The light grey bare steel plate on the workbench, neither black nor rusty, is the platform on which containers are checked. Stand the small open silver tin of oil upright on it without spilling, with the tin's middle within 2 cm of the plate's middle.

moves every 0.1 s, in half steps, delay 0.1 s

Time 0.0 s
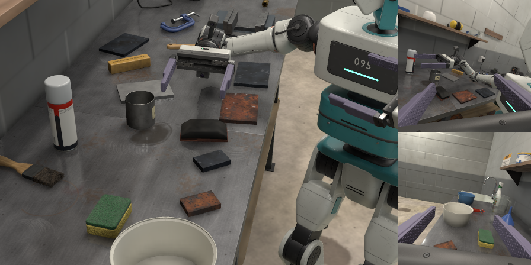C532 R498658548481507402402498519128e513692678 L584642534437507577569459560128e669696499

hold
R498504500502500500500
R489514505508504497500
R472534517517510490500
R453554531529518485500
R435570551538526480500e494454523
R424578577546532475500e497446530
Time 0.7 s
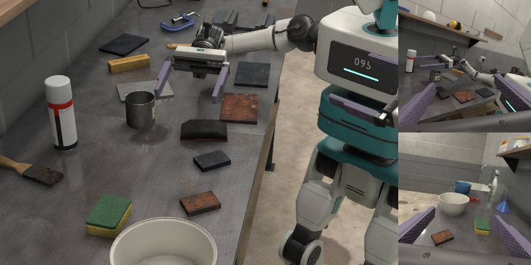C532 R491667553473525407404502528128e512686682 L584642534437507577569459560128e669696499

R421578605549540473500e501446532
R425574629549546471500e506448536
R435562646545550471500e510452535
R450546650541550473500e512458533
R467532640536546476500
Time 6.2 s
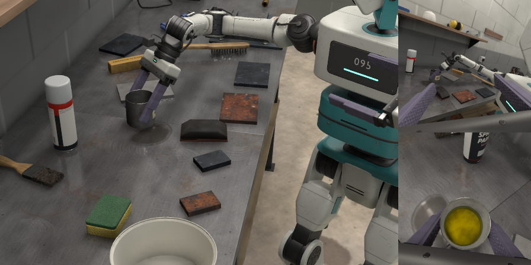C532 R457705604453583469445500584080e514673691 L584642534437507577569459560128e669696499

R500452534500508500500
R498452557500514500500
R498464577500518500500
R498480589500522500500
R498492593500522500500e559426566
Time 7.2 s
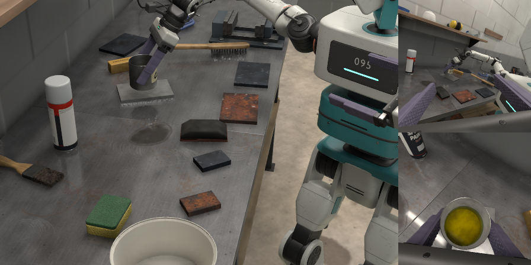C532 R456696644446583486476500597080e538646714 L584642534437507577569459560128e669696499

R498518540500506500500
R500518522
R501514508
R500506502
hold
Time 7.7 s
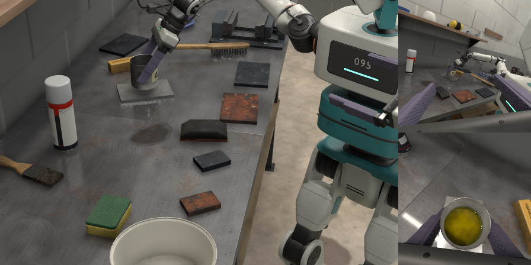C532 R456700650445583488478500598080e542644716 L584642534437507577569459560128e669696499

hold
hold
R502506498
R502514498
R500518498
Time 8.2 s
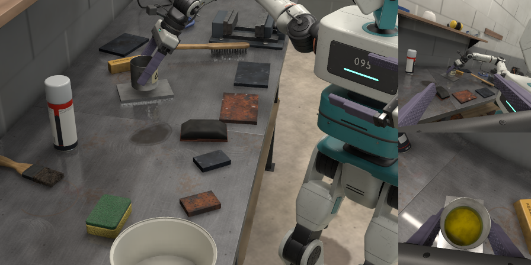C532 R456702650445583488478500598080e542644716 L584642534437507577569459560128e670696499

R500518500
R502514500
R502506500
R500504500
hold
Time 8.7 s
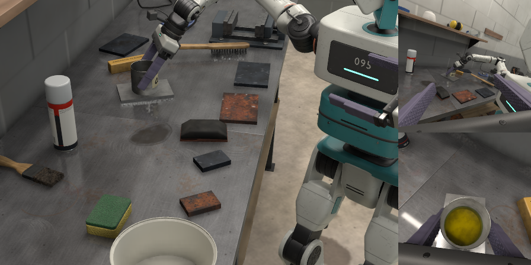C532 R456705650445583488478500598080e542644716 L584642534437507577569459560128e670696499

hold
R500500500
hold
hold
hold
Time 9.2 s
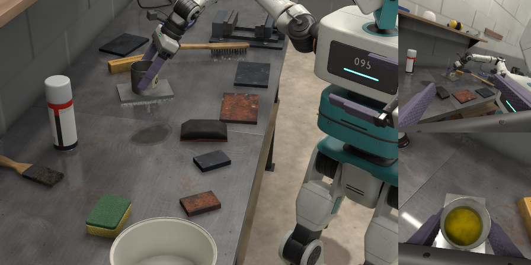C532 R456705650445583488478500598080e542644716 L584642534437507577569459560128e670696499

R500500500500500500540
R500500500500500500540
R500500500500500500540
R500500500500500500539
hold
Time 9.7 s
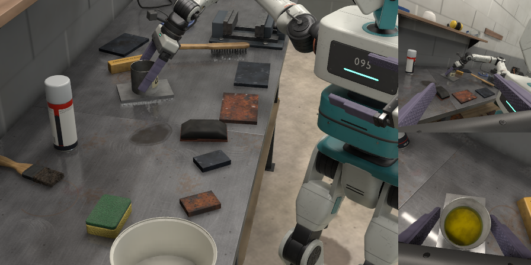C532 R456705650445583488478500598120e542644716 L584642534437507577569459560128e670696499

hold
hold
hold
hold
hold
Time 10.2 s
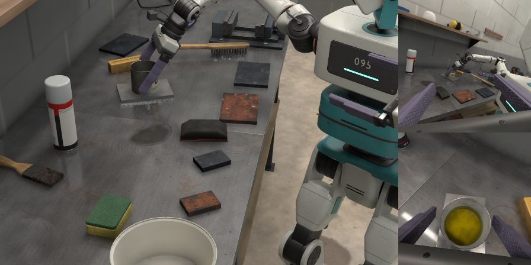C532 R456705650445583488478500598123e542644716 L584642534437507577569459560128e670696499

R502496502
R508490503
R521472504
R531454507
R537440508
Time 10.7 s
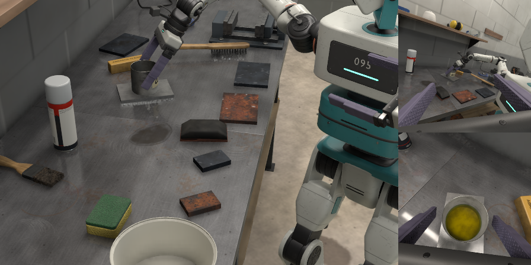C532 R460699651445583488478500598123e545642717 L584642534437507577569459560128e669696499

R537432508
R533428507
R527428505
R521434506
R515444504
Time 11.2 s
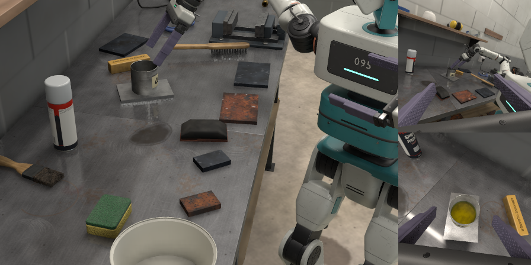C532 R469680653445583488478500598123e552639719 L584642534437507577569459560128e669696499

R508464501
R504484500
R500494500
hold
hold
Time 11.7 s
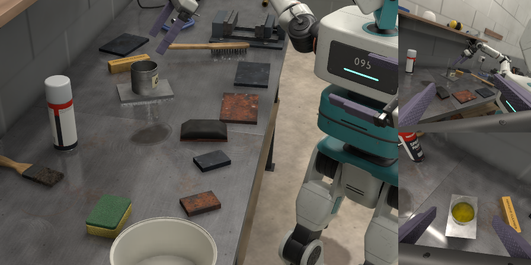C532 R470674653445583488478500598123e551638719 L584642534437507577569459560128e669696499

hold
hold
hold
R500502500
hold
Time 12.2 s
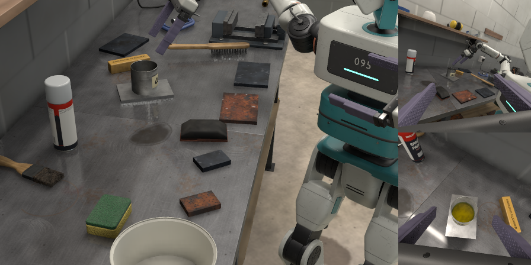C532 R470675653445583488478500598123e551638719 L584642534437507577569459560128e670696499

hold
hold
hold
hold
hold
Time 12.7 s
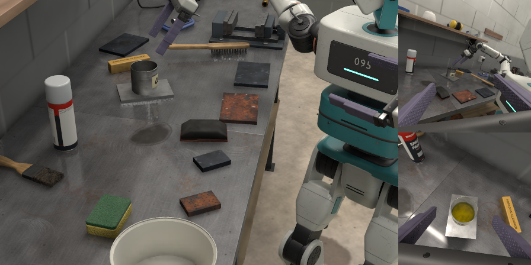C532 R470675653445583488478500598123e552638719 L584642534437507577569459560128e670696499

hold
hold
hold
hold
hold
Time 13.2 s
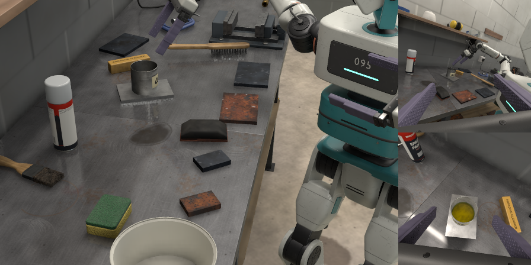C532 R470675653445583488478500598123e552638719 L584642534437507577569459560128e670696499

hold
hold
hold
hold
hold
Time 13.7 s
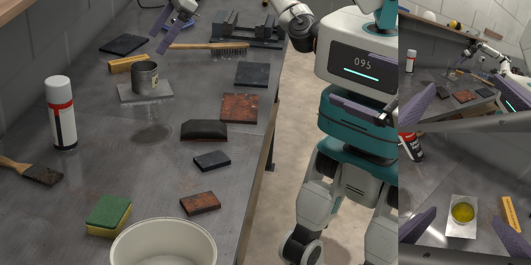C532 R470675653445583488478500598123e552638719 L584642534437507577569459560128e670696499

done
